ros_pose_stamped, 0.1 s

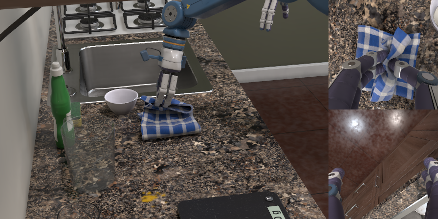R 661 -225 135, 0 0 -100, 0 100 0, 126, tips 0 -75 146, 12 74 147, -12 74 147. L 691 380 72, 2 35 -94, 75 -63 -22, 0, tips 0 15 144, 12 0 146, -12 -1 146. Camera -115 1414 733, 54 -70 -46, -80 -60 -3
right_pose: {position: {x: 0.6609, y: -0.2247, z: 0.1351}, orientation: {x: -0.001, y: -1.000, z: 0.001, w: 0.001}}
right_gripper: {position: 0.1261}
right_thumb: {thumb_x: 0.0000, thumb_y: -0.0749, thumb_z: 0.1456}
right_index: {index_x: 0.0115, index_y: 0.0736, index_z: 0.1467}
right_middle: {middle_x: -0.0115, middle_y: 0.0736, middle_z: 0.1467}
left_pose: {position: {x: 0.6907, y: 0.3804, z: 0.0718}, orientation: {x: -0.898, y: -0.402, z: -0.084, w: 0.158}}
left_gripper: {position: 0.0000}
left_thumb: {thumb_x: 0.0000, thumb_y: 0.0146, thumb_z: 0.1438}
left_index: {index_x: 0.0115, index_y: -0.0001, index_z: 0.1459}
left_middle: {middle_x: -0.0115, middle_y: -0.0012, middle_z: 0.1456}

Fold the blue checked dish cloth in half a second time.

right_pose: {position: {x: 0.6605, y: -0.2246, z: 0.1355}, orientation: {x: -0.001, y: -1.000, z: 0.001, w: 0.000}}
left_pose: {position: {x: 0.7034, y: 0.3743, z: 0.0614}, orientation: {x: -0.897, y: -0.403, z: -0.095, w: 0.153}}
left_thumb: {thumb_x: 0.0000, thumb_y: -0.0122, thumb_z: 0.1289}
left_index: {index_x: 0.0115, index_y: 0.0214, index_z: 0.1328}
left_middle: {middle_x: -0.0115, middle_y: 0.0191, middle_z: 0.1334}
